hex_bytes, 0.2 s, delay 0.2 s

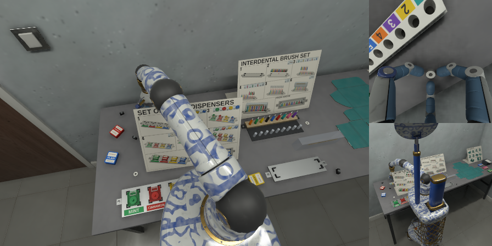R -176 794 618, 0 100 0, -51 0 86, 28, tips 0 -23 132, 19 11 132, -19 11 132. Base. Head -10 57. Camera 800, 0 83 55, 100 0 0

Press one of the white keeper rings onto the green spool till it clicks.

800807802800800800CB4800800800800800800800800800800800800800800
